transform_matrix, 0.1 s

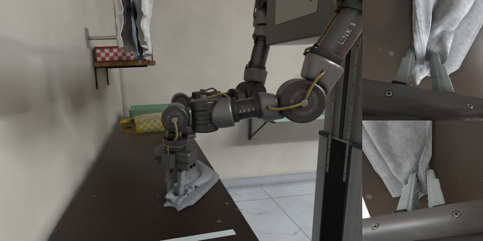R 473 -184 827, 5 0 -100, 98 21 5, 14. L 530 90 826, 5 0 -100, -76 65 -4, 24. Base. Camera 605 752 1162, -15 -97 -20, -99 16 -4
right matrix: -0.206 0.977 0.053 0.473 0.978 0.206 -0.003 -0.184 -0.014 0.051 -0.999 0.827; gripper: 0.014
left matrix: -0.653 -0.756 0.048 0.530 -0.757 0.653 -0.003 0.090 -0.030 -0.038 -0.999 0.826; gripper: 0.024
base: 0.000 0.000 0.000

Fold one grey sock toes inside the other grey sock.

right matrix: -0.207 0.977 0.052 0.473 0.978 0.208 -0.003 -0.184 -0.014 0.050 -0.999 0.827; gripper: 0.026
left matrix: -0.654 -0.755 0.048 0.530 -0.756 0.654 -0.002 0.090 -0.030 -0.038 -0.999 0.826; gripper: 0.026
